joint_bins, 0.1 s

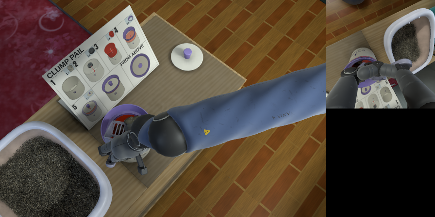R joints 141 35 -122 119 -54 21 108, 709 -88 280, 27 23 -94, 33 89 31, 0, tips 0 -3 165, 15 -26 117, -15 32 178. Torso joints 531. Base. Camera 444 -28 1173, 30 -26 -92, -65 -76 0

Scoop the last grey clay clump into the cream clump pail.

126 133 129 122 131 140 126 0 128 128 128 128 128 128 128 128 128 127 128 128 128
